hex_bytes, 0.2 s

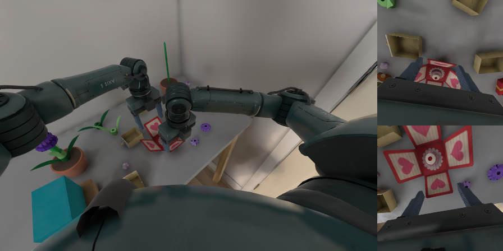R -40 450 305, -7 99 8, 73 0 68, 80. L -148 450 407, 7 99 -7, 73 0 68, 80. Base. Camera 1273, 0 77 64, 100 0 0

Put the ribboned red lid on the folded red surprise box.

8A894F6D27E87D891B44E8496F36D880D9148F244C800800800
